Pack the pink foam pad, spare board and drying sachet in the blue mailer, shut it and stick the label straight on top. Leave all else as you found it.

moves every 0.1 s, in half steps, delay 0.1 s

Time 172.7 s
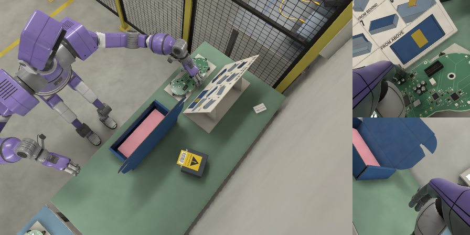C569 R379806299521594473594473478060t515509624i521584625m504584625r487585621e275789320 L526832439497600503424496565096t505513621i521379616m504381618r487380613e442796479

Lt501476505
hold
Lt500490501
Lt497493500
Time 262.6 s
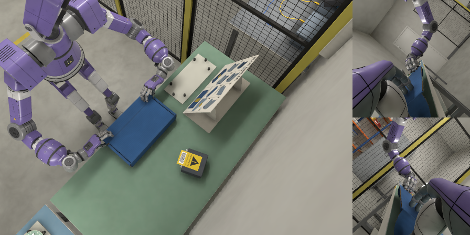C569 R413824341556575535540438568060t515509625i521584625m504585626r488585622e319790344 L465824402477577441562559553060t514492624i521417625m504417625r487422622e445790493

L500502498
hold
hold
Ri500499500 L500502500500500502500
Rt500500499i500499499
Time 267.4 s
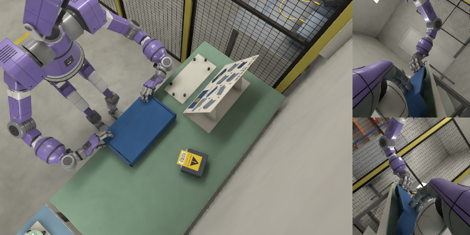C569 R412825341562572532539437566060t515509624i521585626m504585625r488585622e317792347 L465825403480573434560562551061t515492624i521416625m504415625r487422622e441793494

Rt500501501i499497500
hold
R504508499498502502500
R504508499496504501500i500497499 L501506496503498496500
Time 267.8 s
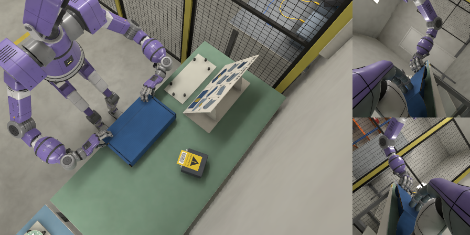C569 R412826341562572531540437567060t515509625i521585626m504585626r488585622e317792347 L465826403481572434560562551062t515492624i521416625m504415625r487422622e441793494

R502508498493504503500 L501506496503496495500
R502508498493504503500 L502506498506496493500e502492513
R503510496493504503500m500496499 L502508498506496493500
L503508496
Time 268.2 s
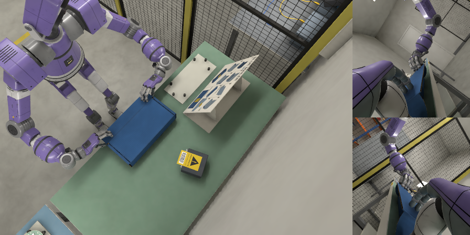C569 R412825341563573528541439568060t515509625i521584625m504585625r488585622e316792348 L465825403484574435561559552062t515492624i521415625m504414625r487422622e441792496

hold
R505508497t500500499
Ri500496501m500495500
hold
R505506497501498506500 L503504495504502503500
R505502495504494509500i500495500m500495500 L503500495507506506500
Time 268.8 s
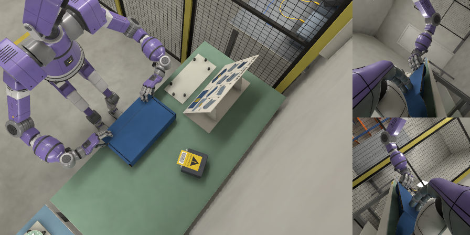C569 R412825341563573527541439568061t515510624i521585625m504585625r488585622e315792348 L465825403485574434561559553063t515492624i521415625m504414625r487422622e441792497

R505498495506492509500i500496500 L504498493509508508500t500498500
R505498495507492507500 L503496495507508507500
R502500498t500500501m500496500 L501498496503506507500t500499500
hold
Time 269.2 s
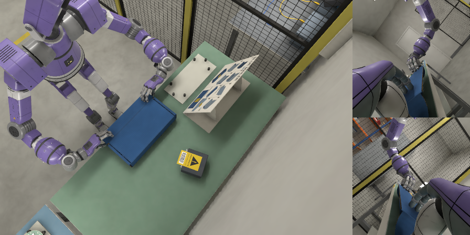C569 R413825341558574534540438567059t515509624i521583625m504583625r488585622e319791345 L465825402478575438561560552061t515492624i521416625m504416625r487422622e444791494

R498506500500502498500m500498500 L500504500498498500500
R498508500498504498500i500498500 L500506500496496497500
R500510500496504497500m500499500 L498508500496496497500
R500510498496504497500i500498500 L498508500496496497500
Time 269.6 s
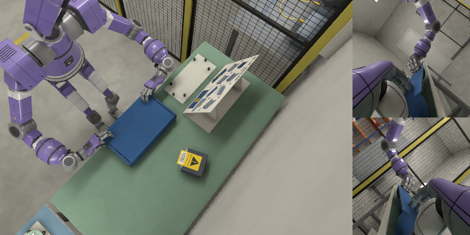C569 R413825341559573534540437567060t515509625i521583626m504583625r488585622e318792346 L465825402477575437560561551061t515492624i521417625m504416625r487422622e444791493

R500512498499506496500t501501500i500499500 L500510500496496497500
R500512498499506496500m500499500e491500504 L500510500496496497500
Re494498501
R502508498498502502500
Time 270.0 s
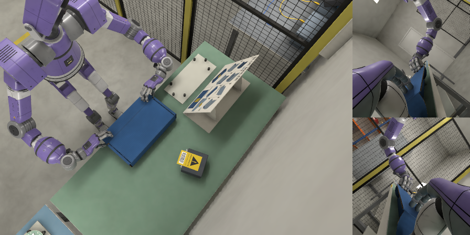C569 R412825341562572532540436566061t515509625i521584625m504584625r488585622e317792347 L465825403480573434560562551062t515492624i521416625m504415625r487422622e442792494

Ri501497500
L501508496502498498500
Rt501501499
hold
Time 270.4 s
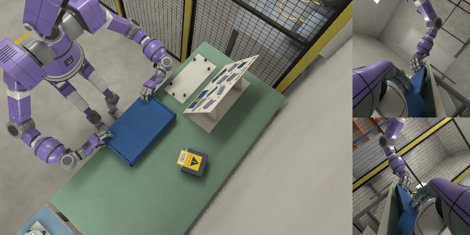C569 R412826341563572531540437566061t515509625i521585625m504585625r488585622e316792347 L465826403481572434560562551062t515492624i521416625m504415625r487422622e441792495

L503506496
R505504497499498506500i500497500 L503504496506502501500
R505500497498496510500m500497501 L503500496507504504500
R505496497500494510500 L503496496507506504500
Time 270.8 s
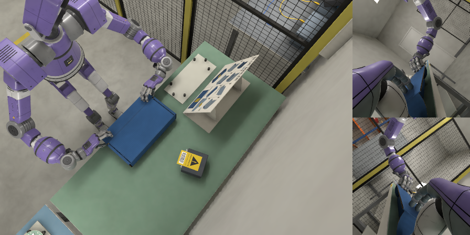C569 R412825341562572531540437566060t515509624i521585625m504585625r488585622e317792347 L465825403480573435560562551062t515492624i521416625m504415625r487422622e442792494

R503496496500494508500t500500501 L503496496507506504500
hold
R502502500497500504500t499501501m500499500
R500506500498502500500t499501500 L498504500498498498500
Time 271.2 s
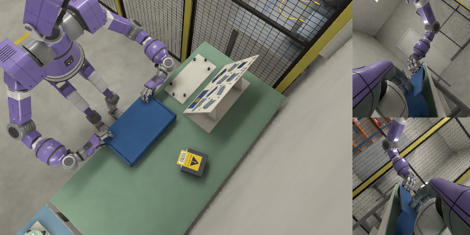C569 R413824341557575534540439568060t516509624i521584625m504583626r488585622e318790344 L465825402476575439560561551061t515492624i521416625m504417625r487422622e444791493

R500508500496504497500 L498506500496496497500
R500510500496504497500 L498508500496496497500
R500510500496504497500m500499499 L500508500496496497500
R502510500499504496500i500498500 L500510500496496497500
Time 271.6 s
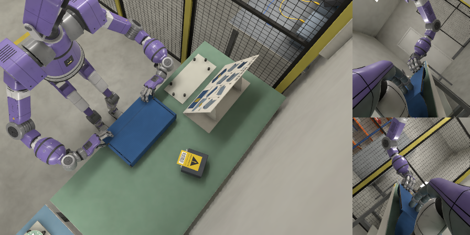C569 R412825341559575532541439568060t515509624i521584625m504584626r488585622e317790345 L465825402478574437560562551061t515492624i521416625m504416625r487422622e443791494

R502510500499506496500 L500510500496496497500
hold
R502508498 L500506498500498498500
R503506496498500502500
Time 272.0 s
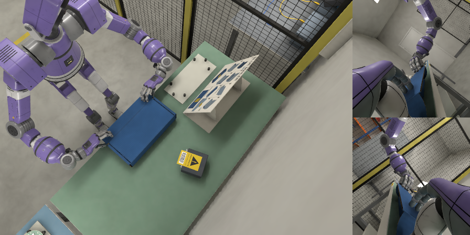C569 R412826341562573530541438567061t514509624i521584625m504585625r488585622e316791347 L465826403480573434560562551062t514492624i521416625m504415625r487422622e441792494

hold
R502506498m500497501
R502506498495502503500 L500506498503498495500
R502504498491504504500 L500504498506496493500
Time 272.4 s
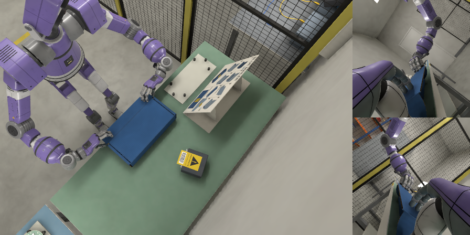C569 R412826341562573529540439568061t515509624i521585625m504585625r488585622e316791347 L465826403481573434560562551062t514492624i521416625m504415625r487422622e441792495

R502506498489506504500 L500506498506496491500
R502508498491508502500i500497501 L500506498504494493500
R502508498493512505500 L500508498506488493500
R500508500494520507500m500496500 L500506500509480496500t500499500i500500501m500501500r500493500
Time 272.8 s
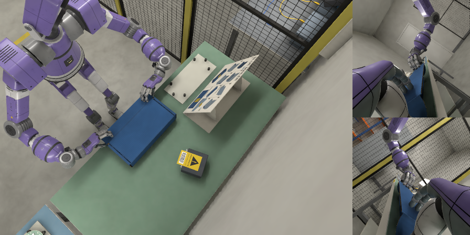C569 R412825341562575524543442569061t515509624i521584625m504585625r488585622e314791347 L465826403486575435561558554061t515492624i521416625m504415625r487422622e440792497

R500506500495528513500 L500506502513472497500m500501501
R498504502494536517500 L498504502517466497500m500502501e486482548
R500504500496540518500i500498500 L498502500518462500500i501501500m500504501
R500506500497540516500i500498499m500494500 L498502500518460500500
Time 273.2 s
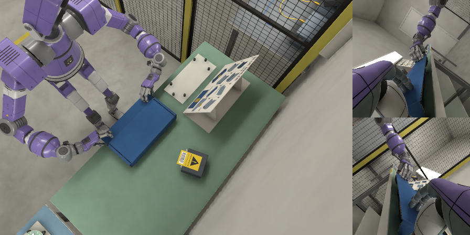C569 R411825341559580512558448563061t515509624i521583626m505587625r488585622e306789349 L465825404499579439552553567063t515491624i521415626m505412625r487415622e437790504

R500506498497540516500i500499499m499492500 L498504500514460501500m499507500
R498508500497542514500 L498508500512458500500m498508500
R498510502498544510500i499499500m498489500 L496510499510458500500
R501512504500544508500m498488499 L494512499510456500500i499500500e468504518
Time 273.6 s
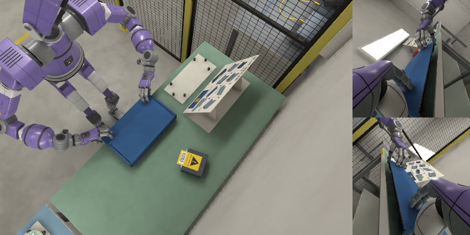C569 R410824343553585495577454545062t515509624i522583625m506590625r488585622e298783350 L463825404513585448532546583063t515491624i522416625m506409625r487415622e435785513

R501514504500542508500i499500500m498486499 L495512497508458502500m497511499e433540499
R502514502500544508500m498485499 L495514497508456502500
R500516502500546510500i500501500 L496516499508456502500m498512499
R500518502502544511500m499485499 L496516499509456504500m499511500
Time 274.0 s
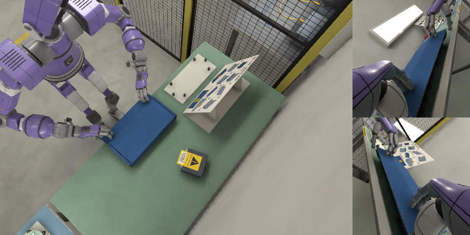C569 R410824345548586481587456521061t515510624i521583625m504588625r488585622e295790363 L461824404526586456507544590062t515491624i521416625m503411625r487415622e423790514

R500520502504546511500i500501501 L496518497509454504500m500511500
R499520504506546509500i500501501 L496518497509454506500i499500500m501511500
R501520504506544509500m500491501e557532620 L496518497509456506500m501510501
R505516505504540509500i499499500m500504501e553520592 L496516497509460506500e411524427
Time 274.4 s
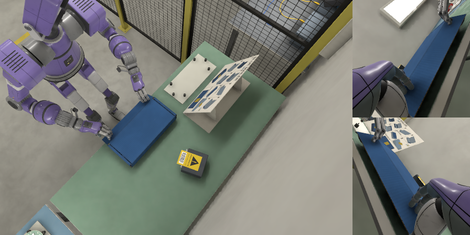C569 R409825347538588470591459494056t515510624i522586626m503575624r488585622e302802390 L459825404536587467479542589059t515491624i521415625m503419624r487415622e398802503

R504514501502528509500i499497500m501509501e537512557 L498514498507472506500m501495501e448512455
Rm501509501e518506522 Lm501492500e482504480
Ri498496500 Li498504500m500493500
Rm500503500 Li498505501m500496500
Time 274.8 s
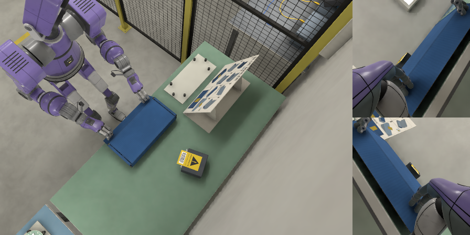C569 R410826348530589466589461477060t515510624i522587625m504582625r488585622e309804403 L457826404539589476462539584060t515491624i522413625m504420625r487415622e386805494

Ri498495500 Li498505501
Re488498469 Li499505501
Ri499495500e472494437 Li499505500
Re467488420 Li499506500
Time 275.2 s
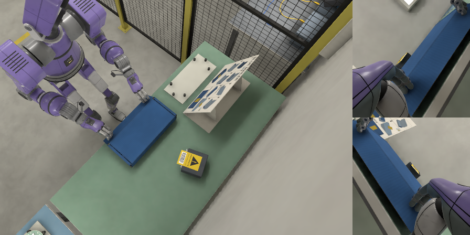C569 R410826348530589466589461477060t515510624i521586625m504584625r488585622e308804401 L457826404539589476462539584061t515491624i521414626m504416625r487415622e386805494

Re472484417
Re475480411
Rm499501501e480476408
Re486474407 L506510499504498501500i500501500
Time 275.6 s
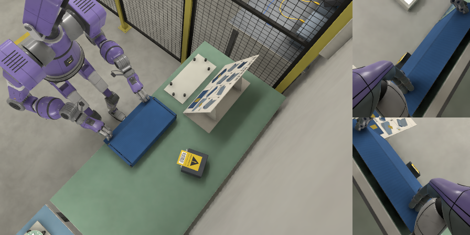C569 R410826348529589465589461476058t515510624i520582625m504584625r488585622e301800385 L457826404539589476462539584059t515491624i520418626m504416625r487415622e386805494

Rt500499500i500500501m499502501e494470411
R499500496t500494500i501507500m499508501r500506500e497476434 Lt500506500i500493500m499493501r500494500
R496486499t500491500i501512500m499513501r500509500e497484463 Lt500510500i500486500m499487501r500490500
R497474505i501512500m500513500e499492484 Li500485500m499486501
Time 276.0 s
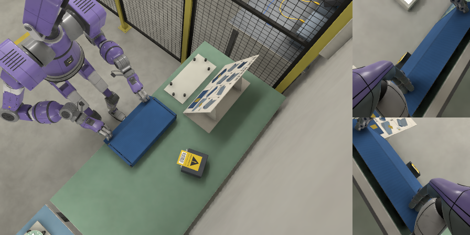C569 R409826348529589465589462476062t515508624i520584626m504586625r488586622e299795369 L457826404539589477462539584060t515492624i520418626m504415625r487413622e386805493

R498468510500500500500i500505500m500504500e499496494 Li501489499m500490500
R500472512501502496500m501498500e500500502 Li501494499
R506476511502502492500e502506511 Li501497499
R512480513502502490500m500498500e504512521 Li500502500m501498500
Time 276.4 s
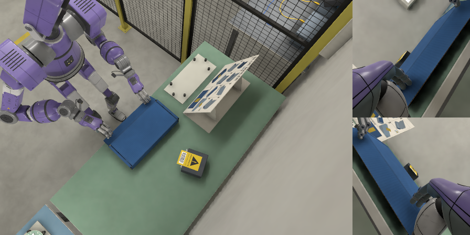C569 R409820350529589465589461475079t515501624i521594626m504596626r488594622e298794367 L458827404539589477462538584083t515501624i521402625m503402625r487405622e386805493

R518484514501504486500e508516530 Li500504500m501499500
R523490517501504484500e509518538 Lm501500500
R525492519502504482500m500499500e512518543
R527492518502504480500 L498494502m501501500e507498506
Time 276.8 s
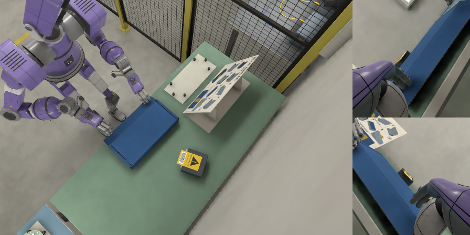C569 R412816353537586466584454473078t515501624i521594626m504594626r488594622e300797372 L458827404539589478462538584082t515501624i521405625m503402625r487405622e386805493

R527492518502506480500 L493484503e510498510
R527490518502506480500 L495466497504500503500m501502500e529502508
R527492518502504480500 L498452489505498505500m500502500e553506499
R527492518500504480500 L517448465510498510500m500502500e581520455
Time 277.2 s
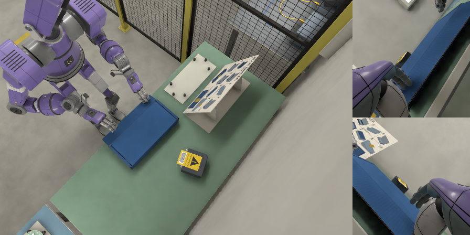C569 R418814357547581465576443469078t515501624i521594626m504593626r488594622e303801383 L457823404538590478461537584081t515501624i521405625m504404625r487405622e388805494

R527492518500504482500 L538456434517496516500e619524408
R529492518502504482500 L555460411521496518500e646514375
R531494519504504482500e525512546 L564460405524496521500e656488366
R534494521503504486500e531512531 L563462403524496523500e651462367
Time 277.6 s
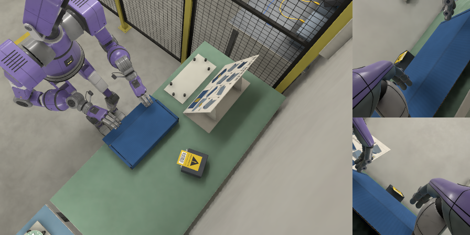C569 R424812360557574464567433467078t515501624i521594626m504593626r488594622e307804394 L463814393530595489456524586081t515501624i521405625m504405625r487405622e410809479

R538494522500502490500e534512515 L559464402524494521500e640436382
R542498525e538514504 L552472396524494521500e625418387
R548498526501500496500e542514492 L542480392524494523500e604406390
R546502526e542514484 L529492388524496523500e578398389
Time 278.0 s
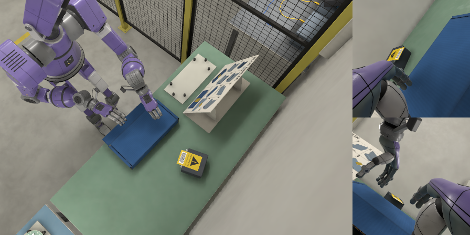C569 R432811365561570463561428465078t515501624i521594626m504593626r488594622e314806398 L475808374515599508451501587080t515501624i521405625m504405625r487405622e440797453

R540504522e538512481 L519500387524496523500e552392386
R533506519e530508484 L510514398521496518500e523404395
R523508515e523506488 L508528422514496513500
R518512514e514504491 L504546448506498509500
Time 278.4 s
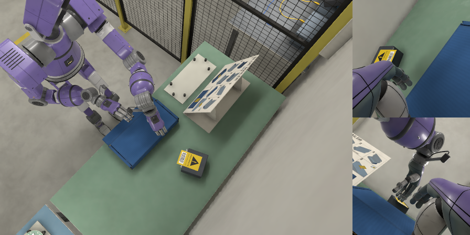C569 R441811369562570464560428465078t515501624i521594626m504593626r488594622e322809396 L479807352499597526449477583080t515501624i521405625m504405625r487405622e451776430

R512514511e510502490 L501562474
R507512507e504500493 L500554492
L498530498
R500502500
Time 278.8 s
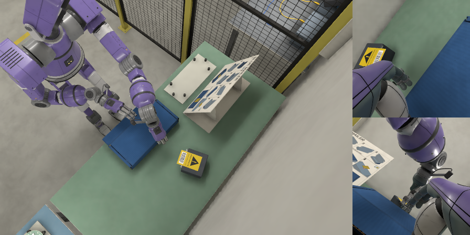C569 R444814372562570464560428465078t515501624i521594626m504593626r488594622e324809394 L479818346494595530449471581080t515501624i521405625m504405625r487405622e448772422

L498504500
hold
hold
hold
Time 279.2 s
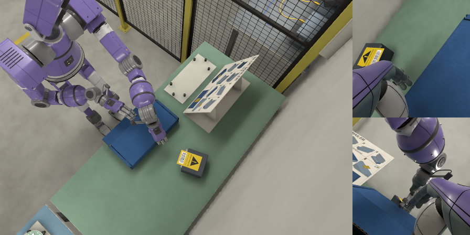C569 R444814372562570464560428465078t515501624i521594626m504593626r488594622e324809394 L479819346494596529450472582080t515501624i521405625m504405625r487405622e448773423

R498498500
hold
hold
R500502498
R508502489500504500500e511502484 L490502498500504500500
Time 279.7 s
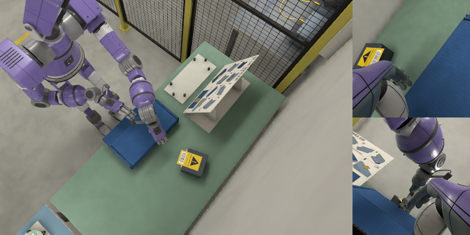C569 R443814372562570464560428465078t515501624i521594626m504593626r488594622e324809394 L479819346494596529450473582080t515501624i521405625m504405625r487405622e448773423

R518506479500506500500e524504470 L482504498500506500500
R521516478500506500500e524504462 L482504498500506500500
R518530481e518502463 L490502500
R518534481e514500472 L496500501
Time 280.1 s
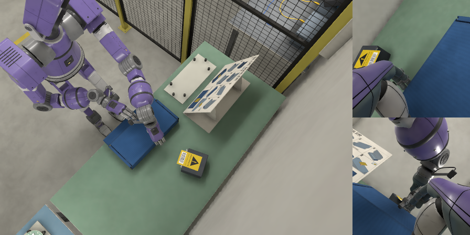C569 R446816368561570462559428462079t515499624i521594626m504593626r488594622e328810389 L476819346496596529452473584081t515501624i521405625m504405625r487405622e447774423

R520532480e516500483 L498500502
R521528478e518500483 L500502502i500502501
R521524478e517500479 L500504502
R521518478e517498475 L498502502i501504501
